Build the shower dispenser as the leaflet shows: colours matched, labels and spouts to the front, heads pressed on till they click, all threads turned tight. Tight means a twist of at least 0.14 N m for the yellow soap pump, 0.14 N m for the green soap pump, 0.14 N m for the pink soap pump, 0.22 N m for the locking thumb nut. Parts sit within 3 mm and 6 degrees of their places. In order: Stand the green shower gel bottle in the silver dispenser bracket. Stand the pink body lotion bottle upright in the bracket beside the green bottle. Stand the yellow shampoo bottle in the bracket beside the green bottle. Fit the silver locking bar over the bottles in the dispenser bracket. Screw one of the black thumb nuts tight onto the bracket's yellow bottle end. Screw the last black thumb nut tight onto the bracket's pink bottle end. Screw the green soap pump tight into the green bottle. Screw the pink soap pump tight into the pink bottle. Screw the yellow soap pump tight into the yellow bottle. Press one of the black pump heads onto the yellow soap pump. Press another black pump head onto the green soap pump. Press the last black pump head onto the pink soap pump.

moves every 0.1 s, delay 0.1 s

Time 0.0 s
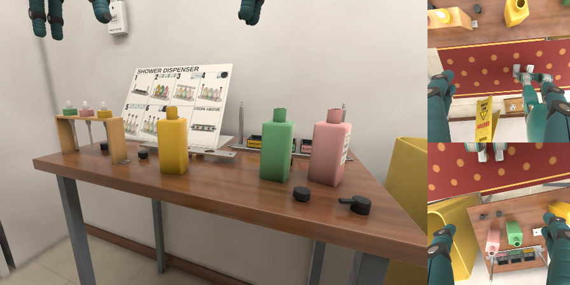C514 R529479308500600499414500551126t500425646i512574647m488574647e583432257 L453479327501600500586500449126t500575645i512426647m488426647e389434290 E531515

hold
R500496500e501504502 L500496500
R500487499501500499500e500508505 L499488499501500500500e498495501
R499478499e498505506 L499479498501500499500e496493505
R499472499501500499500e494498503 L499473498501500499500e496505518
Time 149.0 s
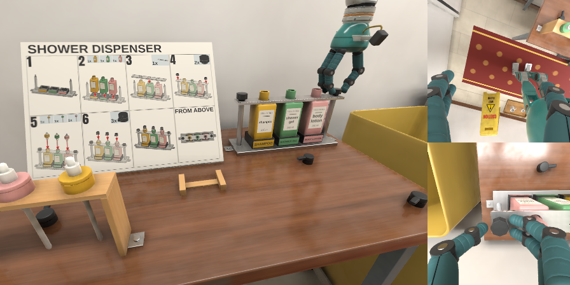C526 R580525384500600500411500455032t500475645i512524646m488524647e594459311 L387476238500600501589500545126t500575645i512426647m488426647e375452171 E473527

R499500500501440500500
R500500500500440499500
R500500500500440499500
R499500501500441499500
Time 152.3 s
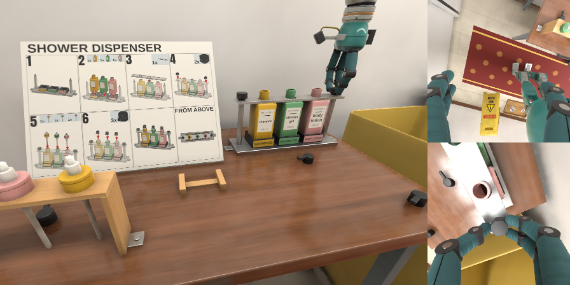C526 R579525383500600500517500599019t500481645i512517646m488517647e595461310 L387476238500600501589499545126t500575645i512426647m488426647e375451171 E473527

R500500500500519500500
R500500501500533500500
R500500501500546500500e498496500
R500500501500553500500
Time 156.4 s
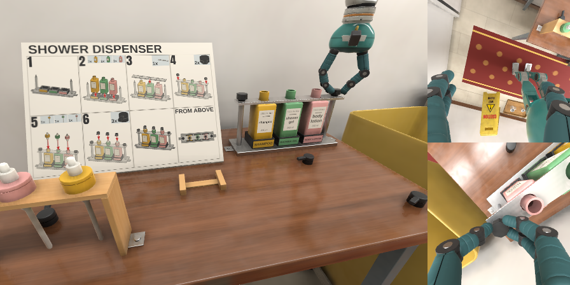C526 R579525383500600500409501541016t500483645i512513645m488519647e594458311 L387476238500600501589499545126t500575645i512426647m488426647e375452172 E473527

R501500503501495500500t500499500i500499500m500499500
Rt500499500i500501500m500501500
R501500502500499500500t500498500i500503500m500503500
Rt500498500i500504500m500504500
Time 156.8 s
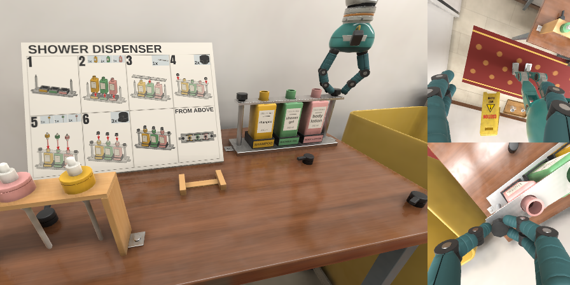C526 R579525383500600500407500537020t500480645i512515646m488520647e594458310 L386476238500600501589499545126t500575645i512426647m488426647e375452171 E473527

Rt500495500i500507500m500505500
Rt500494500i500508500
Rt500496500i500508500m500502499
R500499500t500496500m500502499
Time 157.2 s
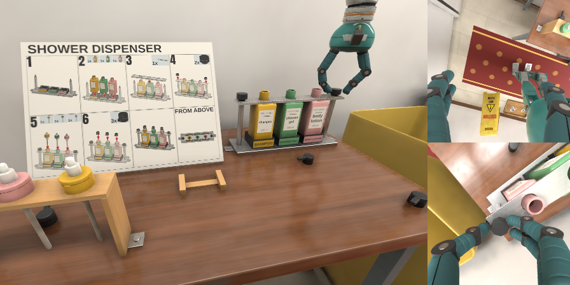C526 R580525384500600500407500537031t500475645i512523646m488525647e594458310 L387476238500600501589500545126t500575645i512426647m488426647e375452171 E473527

R500492500t500493500i500507500m500506499
R498483499m500506500
R493478495500497500500
R485478491500492500500
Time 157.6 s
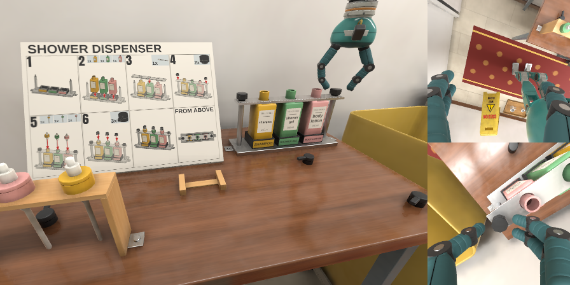C526 R579520383500600500407500536044t500469645i512530646m488529646e595455310 L387476238500600501589500545126t500575645i512426647m488426647e375452171 E473527

R472479484500479499500e506483494
R461480478500466499500
R455484474500460500500
R453488473500458500500
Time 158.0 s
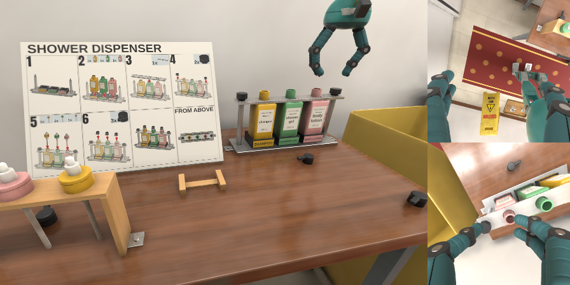C526 R565511376501600501400501499046t500468645i512531646m488530647e597448307 L386476238500600501589500545126t500575645i512426647m488426647e375451171 E473527

R453492472499458500500
R452494472499457500500
R451496472500457500500
R451497472500458500500
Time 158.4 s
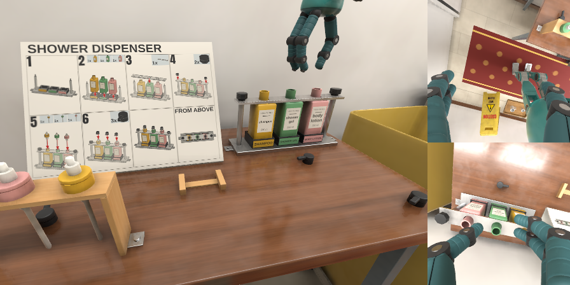C526 R545508363501600501421501439046t500468645i512531646m488531647e595447308 L386476238500600501589500545126t500575645i512426647m488426647e375451171 E473527

R451498472499458500500e481497508
R452499473499458500500
R451500472500457500500
R452502472500458499500
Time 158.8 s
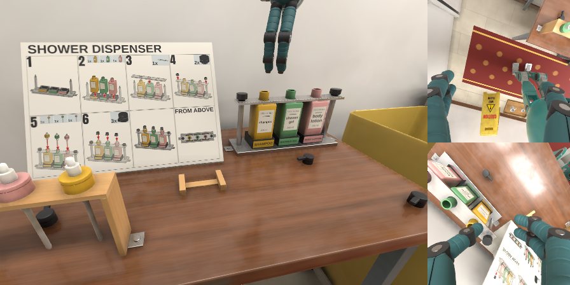C526 R524507351500600501473501404046t500468645i512531646m488531647e586447312 L387476238500600501589500545126t500575645i512426647m488426647e375452171 E473527

R452501473500458500500
R451501473499458500500
R451501472499457500500
R451502472500457500500e462500506
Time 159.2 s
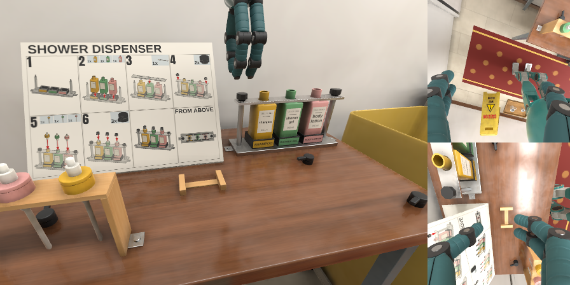C526 R502508339501600500536500407046t500468645i512531646m488531647e571449316 L387476238500600501589500545126t500575645i512426647m488426647e375452171 E473527

R452502473500458500500
R452503473500458500500
R452503472500458500500
R452504472500458500500
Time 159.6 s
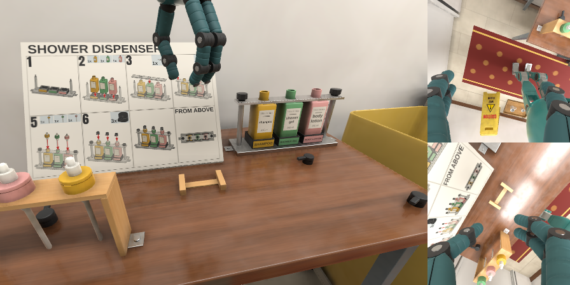C526 R481509327501600500585499447046t500468645i512531646m488531647e553450317 L387476238500600501589500545126t500575645i512426647m488426647e375452171 E473527

R451504472500457500500
R451504473500457500500
R451505473500457501500
R452506472500458501500
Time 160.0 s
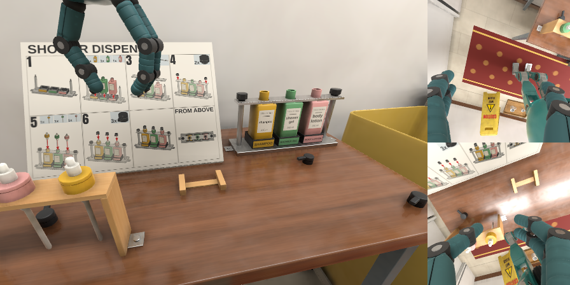C526 R460511314501600500600499508046t500468645i512531646m488531647e532452313 L386476238500600501589500545126t500575645i512426647m488426647e375452171 E473527

R452506472500457500500
R453506473500458500500
R454508474500459501500
R457509476500462501500
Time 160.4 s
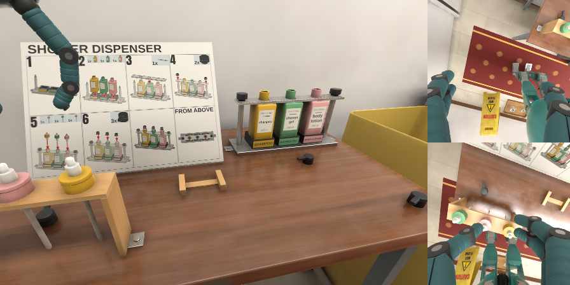C526 R439513302501600500575499566046t500468645i512531646m488531647e511456303 L386476238500600501589500545126t500575645i512426647m488426647e375452171 E473527

R465509480500472501500
R472509484501483501500
R483509490501493501500
R491507495500498500500
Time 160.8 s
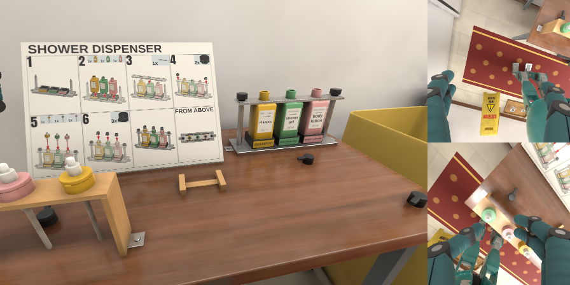C526 R425518294501600500547500589046t500468645i512531646m488531647e500458292 L387476238500600501589500545126t500575645i512426647m488426647e375452171 E473527

R497504499
hold
R500500500
hold
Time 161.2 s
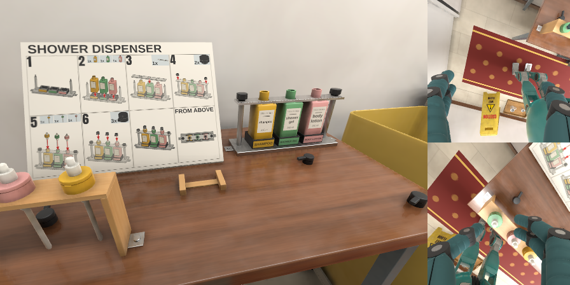C526 R424519293501600500546500589046t500468645i512531646m488531647e498459291 L387476238500600501589500545126t500575645i512426647m488426647e375452171 E473527

R500501499500499500500
R502505495500494501500
R504511492500488501500
R504516492500488500500
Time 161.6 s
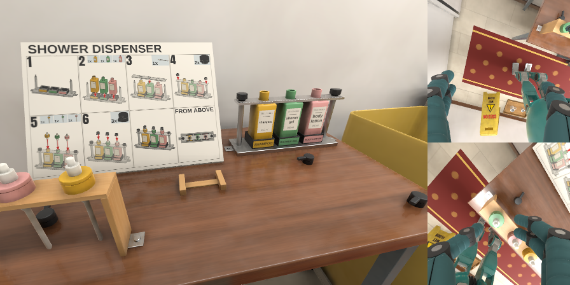C526 R425521291500600500538500593046t500468645i512531646m488531647e500460293 L387476238500600501589499545126t500575645i512426647m488426647e375452171 E473527

R503519493500491500500
R501519496500495500500
R500518499
R500514500
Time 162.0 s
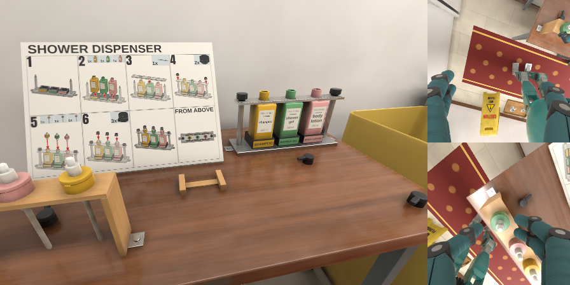C526 R425530289500600500530500596046t500468645i512531646m488531647e500465293 L387476238500600501589500545126t500575645i512426647m488426647e375452171 E473527

R500509501
R500505501
hold
hold
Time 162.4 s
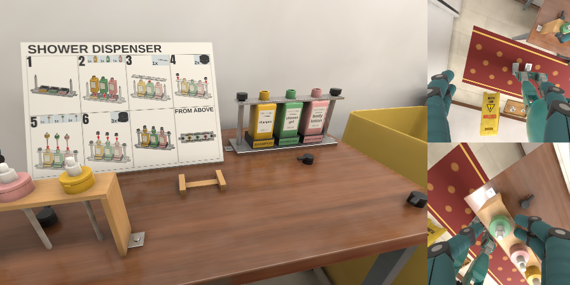C526 R425532290500600500530500595046t500468645i512531646m488531647e500466293 L387476238500600501589500545126t500575645i512426647m488426647e375452171 E473527

hold
Rt500504500i500496500m500495500
hold
Rt500504500m500495500
Rt500504500i500496500m500495500
Rt500504500i500496500m500495500
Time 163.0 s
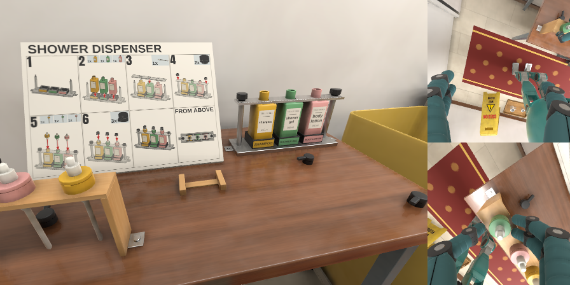C526 R425532290500600500530500595036t500472645i512527646m488525647e500466293 L387476238500600501589500545126t500575645i512426647m488426647e375452171 E473527

Rt500504500m500495500
Rt500504500i500496500m500495500
Rt500504500m500495500
Rt500499500i500496501m500499500
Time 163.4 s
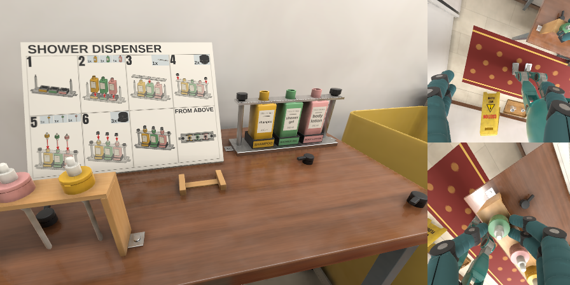C526 R425532290500600500530500595028t500476645i512522646m488521647e500466293 L387476238500600501589500545126t500575645i512426647m488426647e375452171 E473527

Rt500499500i500496501
Ri500496500
Ri500495500
Rt500506499i500496499m500495499
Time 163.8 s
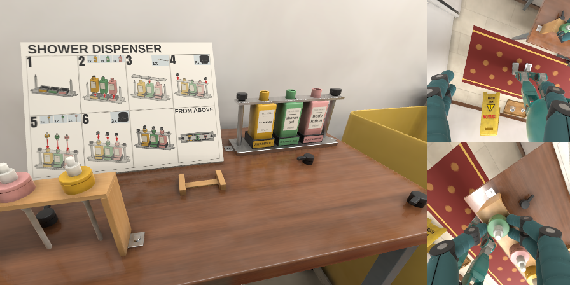C526 R425532290500600500530500595028t500475645i512519647m488520647e500466293 L387476238500600501589500545126t500575645i512426647m488426647e375452171 E473527

Rt500511497i500494498m500492498
R500494499t500512496i500493497m500491497
R500484499t500512496i500492497
R500471500t500511497m500491497
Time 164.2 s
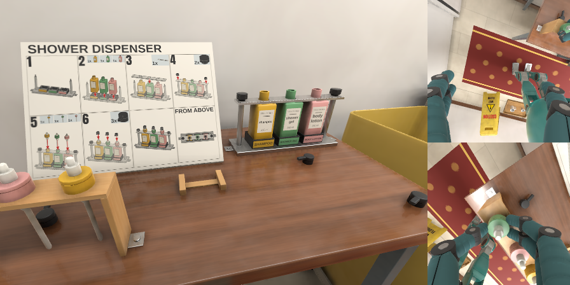C526 R425529289500600500530500595025t500477645i512519647m488519646e500464293 L387476238500600501589499545126t500575645i512426647m488426647e375452171 E473527

R501461500
R500453500
R500448500
R506452506500499500500
